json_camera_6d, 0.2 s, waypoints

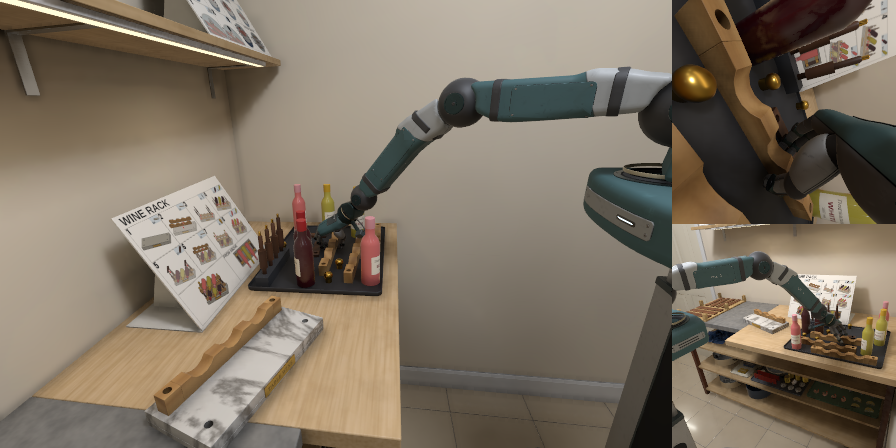R -12 71 1110, 11 66 74, -99 -1 15, 35, tips 15 22 124, 21 71 125, 4 72 125. Base. Camera 462, -4 -94 -34
{"arm": {"position": [-0.012, 0.071, 1.110], "rotation": [-0.105, 0.750, -0.653, -0.988, -0.007, 0.151], "gripper": 0.035, "thumb": [0.015, 0.022, 0.124], "index": [0.021, 0.071, 0.125], "middle": [0.004, 0.072, 0.125]}, "base": [0.000, 0.000, 0.000]}

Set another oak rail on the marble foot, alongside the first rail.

{"arm": {"position": [-0.012, 0.071, 1.110], "rotation": [-0.109, 0.749, -0.654, -0.988, -0.011, 0.152], "gripper": 0.021, "thumb": [0.015, 0.030, 0.123], "index": [0.021, 0.066, 0.125], "middle": [0.004, 0.068, 0.125]}, "base": [0.000, 0.000, 0.001]}
